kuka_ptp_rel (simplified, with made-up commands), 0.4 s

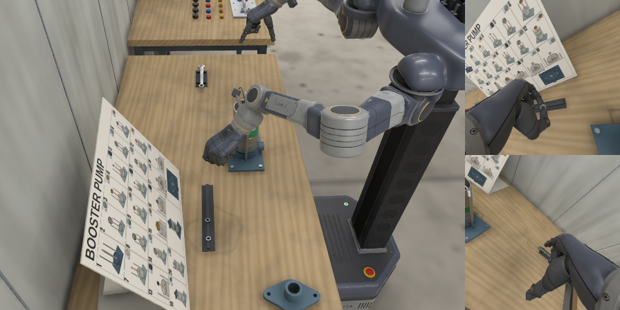R joints 88 82 -61 121 82 -85 25, 397 -320 253, 0 0 -100, 100 9 0, 72, tips 15 -12 123, 15 105 124, 6 43 74, -10 40 66, -21 39 60. L joints 35 101 -109 97 60 -68 93, 552 166 122, -1 0 -100, -94 -34 1, 1, tips 18 -34 106, 19 -57 107, 7 -45 63, -10 -43 56, -22 -42 51. Torso joints 550. Base. Camera 588 984 959, -6 -71 -70, -100 7 2

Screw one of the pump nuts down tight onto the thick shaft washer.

R: PTP_REL {A1 0.03, A2 -0.10, A3 -0.12, A4 0.02, A5 -0.12, A6 0.07, A7 -0.04}
L: PTP_REL {A1 7.10, A2 -7.21, A3 -7.26, A4 -8.60, A5 -4.12, A6 21.45, A7 -19.81}
L: GRIP(0.0)
